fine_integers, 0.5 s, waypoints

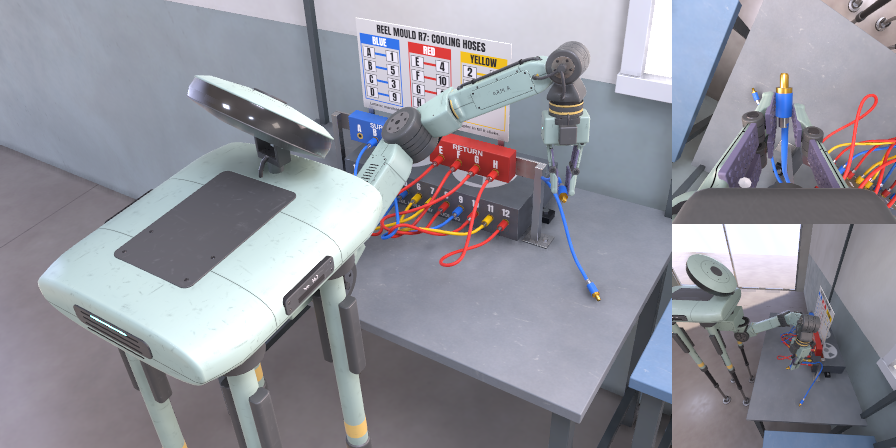R 601 -345 333, -17 -10 -98, -48 87 -1, 16. Base. Camera -614 -770 1210, 61 52 -60, 58 -81 -11
60061,-34471,33272,7380,-28602,797,1625,0,0,0

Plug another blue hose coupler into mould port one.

48891,-29255,37119,11044,-27451,1145,0,6,-22,1
